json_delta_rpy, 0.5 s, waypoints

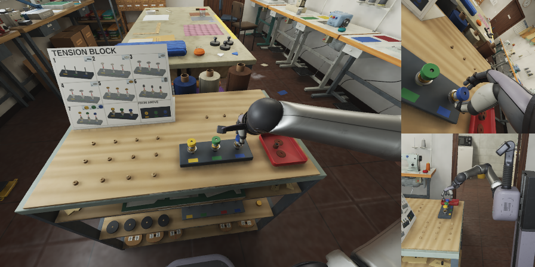R 453 -180 90, 0 0 -100, 97 -23 0, 38, tips 12 14 104, 20 65 106, 5 65 106, -8 34 54. Base. Head -7 47. Camera 130 -11 472, 68 -8 -73, -12 -99 0

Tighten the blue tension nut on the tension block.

{"arm": {"position": {"x": -11.9, "y": -11.9, "z": 46.6}, "rotation": {"roll": -0.1, "pitch": -0.4, "yaw": 13.0}, "grip": 0.86, "thumb": {"thumb_x": 0.0, "thumb_y": -16.0, "thumb_z": 0.0}, "index": {"index_x": 0.0, "index_y": 15.0, "index_z": 0.0}, "middle": {"middle_x": 0.0, "middle_y": 16.0, "middle_z": 0.0}, "ring": {"ring_x": 0.0, "ring_y": 0.1, "ring_z": 0.5}}, "base": {"forward": 0.2, "left": 0.1, "turn_left": 0.0}}
